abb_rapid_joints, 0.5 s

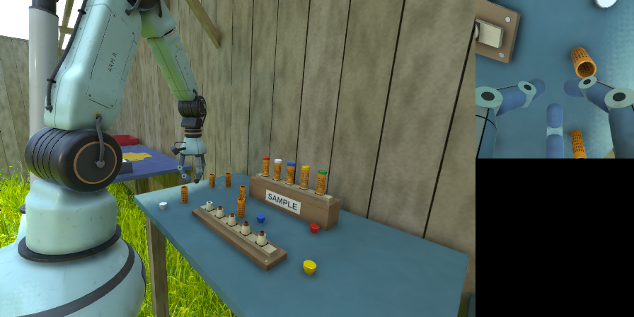R joints -25 8 128 -6 39 -50, 316 150 99, 0 -1 -100, 18 98 -1, 22, tips 0 -19 146, 17 10 146, -17 9 146. Torso joints 280. Base. Camera -57 -517 346, 64 74 -22, 76 -65 2
MoveAbsJ [-25.4,7.6,127.5,-6.4,38.5,-49.6], vmax, fine, tool0;
g_MoveTo 22.3;
Set_thumb [0.0,-19.2,146.5];
Set_index [16.5,9.8,146.2];
Set_middle [-16.5,9.4,146.1];
Set_torso [280.3];
Set_base [0.0,0.0,0.0];

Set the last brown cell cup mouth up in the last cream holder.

MoveAbsJ [-34.0,19.0,121.8,-8.3,33.3,-49.0], vmax, fine, tool0;
g_MoveTo 22.5;
Set_thumb [0.0,-19.0,146.7];
Set_index [17.3,9.3,146.3];
Set_middle [-17.3,9.8,146.3];
